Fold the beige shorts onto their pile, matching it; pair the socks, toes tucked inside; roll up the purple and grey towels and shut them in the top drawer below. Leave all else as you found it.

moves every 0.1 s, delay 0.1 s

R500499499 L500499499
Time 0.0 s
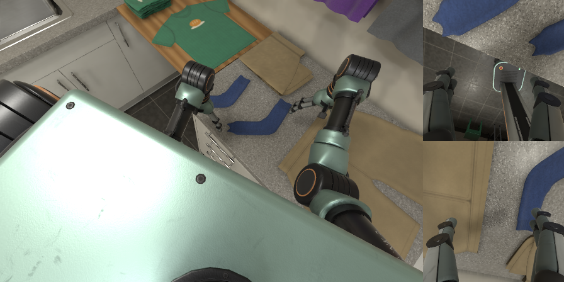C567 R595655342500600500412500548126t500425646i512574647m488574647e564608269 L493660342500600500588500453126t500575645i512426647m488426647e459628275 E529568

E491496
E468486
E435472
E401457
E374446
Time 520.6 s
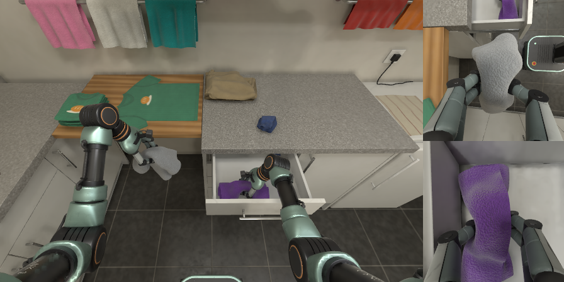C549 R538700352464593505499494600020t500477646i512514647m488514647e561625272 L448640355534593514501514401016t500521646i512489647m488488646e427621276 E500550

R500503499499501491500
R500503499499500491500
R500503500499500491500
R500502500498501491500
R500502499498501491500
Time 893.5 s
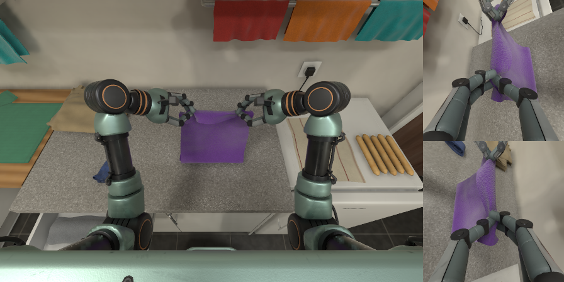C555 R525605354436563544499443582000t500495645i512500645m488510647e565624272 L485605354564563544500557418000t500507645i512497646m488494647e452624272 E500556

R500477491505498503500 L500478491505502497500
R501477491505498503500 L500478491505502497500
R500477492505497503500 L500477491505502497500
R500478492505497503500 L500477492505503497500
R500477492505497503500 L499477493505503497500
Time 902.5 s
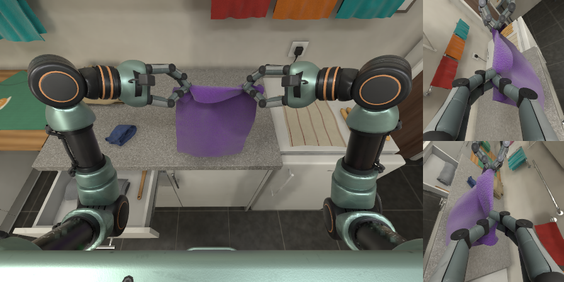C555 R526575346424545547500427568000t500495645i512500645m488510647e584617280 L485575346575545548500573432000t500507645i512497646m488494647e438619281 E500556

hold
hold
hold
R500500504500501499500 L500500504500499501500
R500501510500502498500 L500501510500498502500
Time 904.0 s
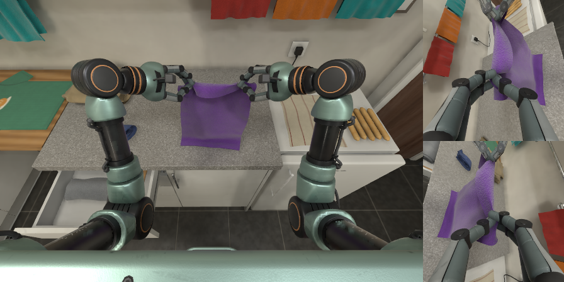C555 R525591366437553557499427568000t500496645i512499645m488510647e563620281 L485591365562553558501574432000t500507645i512497646m488494647e453620279 E500556

R499518514501503497500 L500518515
R499519515501503498500 L500518515501498502500
R500518515501503498500 L499518515
R500518515501502498500 L500518515501498501500
R500518515501502498500 L500519515
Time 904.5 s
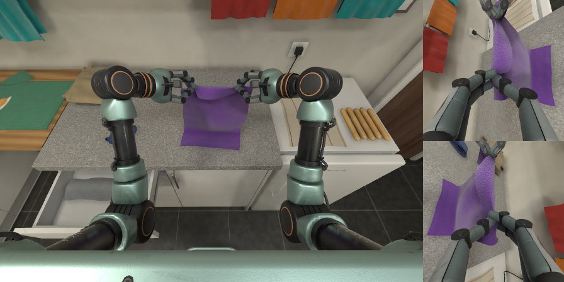C555 R525601374442555560499426567000t500496645i512499645m488510647e558621279 L485601374559554560500574433000t500507645i512497646m488494647e454620278 E500556

R500519516 L500519515501498501500
R500518516502501499500 L500518516502498502500
R500518516502501499500 L500517516502498502500
R500518516502501499500 L500517516
R500517516 L500518516501498501500
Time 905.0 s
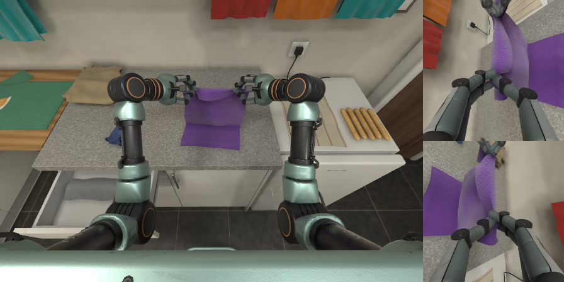C555 R525612384444554562499424565000t500496645i512499645m488510647e558621279 L485612384556554563500576435000t500507645i512497646m488494647e454620278 E500556

R500517516501501500500 L500518516502498501500
R500518516502502499500 L500518516502498501500
R500518516 L499517516502498501500
R500517516 L499517516
R500517516501501499500 L500517516501499501500
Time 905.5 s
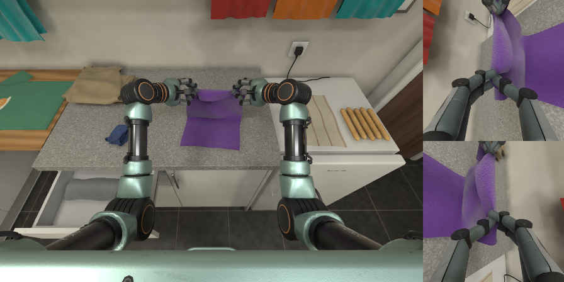C555 R525622394445554564499423564000t500496645i512499645m488510647e558620281 L485622393554553565501577436000t500507645i512497646m488494647e454619280 E500556

R500518516502501499500 L500518516501499501500
R500518515 L500518516501499501500
R500517516501501500500 L500517516502499501500i500509496
R500517516501501500500 L500517516
R500518516501501499500 L500518515
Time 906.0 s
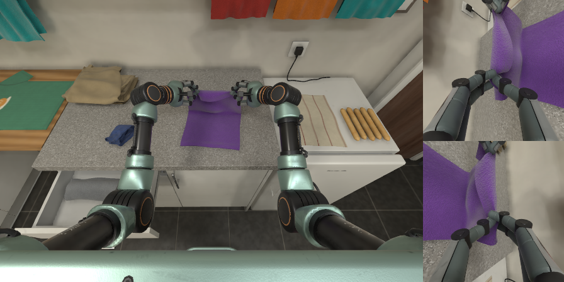C555 R525631402447553566500422563000t500496645i512499645m488510647e558618285 L485631401552553567500578438000t500507645i512497646m488494647e453617284 E500556

R500517516502501499500 L500517516501499500500
R500517516 L500517516
R500518516 L499517516502499501500
R500517515501500499500 L499517515
R500513512 L500514512
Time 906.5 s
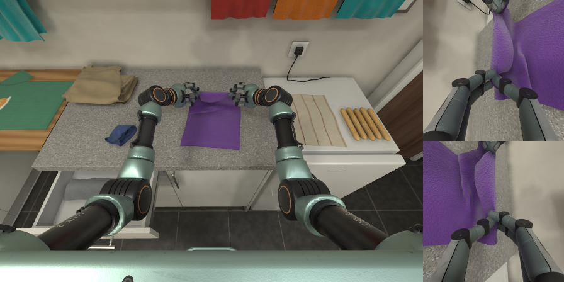C555 R525641411447552567499421561000t500496645i512499645m488510647e558613291 L484641410551552568500580439000t500507645i512497646m488494647e451613290 E500556

R500508508501501500500 L500509508
R501504503 L500504503
R500500499
hold
L500498498
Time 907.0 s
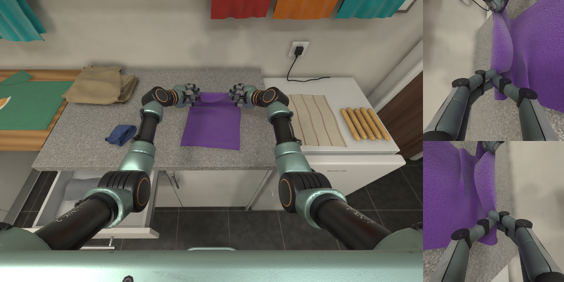C555 R525644413448552568500420560000t500496645i512499645m488510647e558612293 L484644413551552569500580440000t500507645i512497646m488494647e451611293 E500556

hold
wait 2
B502500500
B511499500
B524497500
B533495500
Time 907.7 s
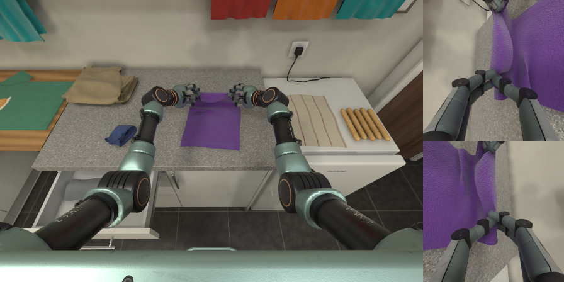C555 R525643414448551568500420560000t500496645i512499645m488510647e559612297 L485643414551552569500580440000t500507645i512497646m488494647e451611297 E500556

L501503504500500500500 B534495501
B525496501
hold
hold
hold
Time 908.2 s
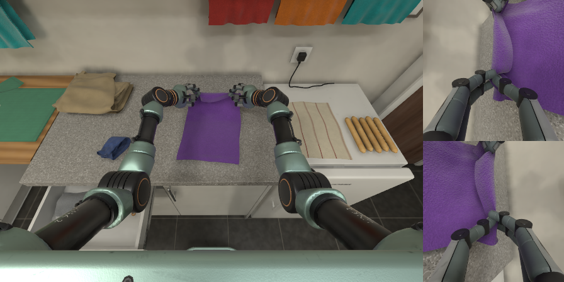C555 R525645411448552567500421561000t500496645i512499645m488510647e558612288 L484645411551552568500579439000t500507645i512497646m488494647e451611287 E500556

hold
hold
L500504507
hold
hold
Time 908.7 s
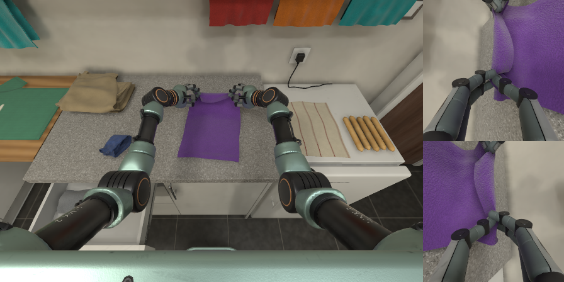C555 R525644413448552568500421561000t500496645i512499645m488510647e558611293 L484644413551552569501580440000t500507645i512497646m488494647e451611292 E500556

R500496495
hold
hold
hold
hold
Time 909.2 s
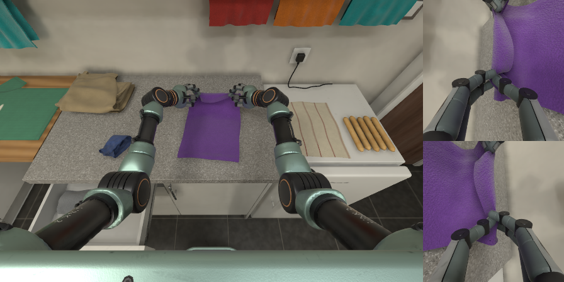C555 R525643413448552568500420560000t500496645i512499645m488510647e558612294 L485643413551552569501580440000t500507645i512497646m488494647e451611293 E500556

hold
hold
R500500497500501500500 L500500499500501500500
R501502498501502500500 L501502502501502500500
R501505499501504500500 L502505506501504500500
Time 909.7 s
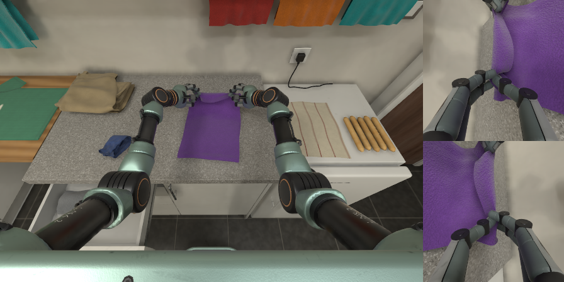C555 R525644413449552568500420561000t500496645i512499645m488510647e558612293 L485644413552551568500580440000t500507645i512497646m488494647e451610294 E500556

R502506499501505500500 L503507507501505500500
R501507499501505500500 L502507507501505500500
R501508499501504500500 L501508505501504500500
R500508499501504500500 L501507505501503500500
R501509500 L501508504500502500500
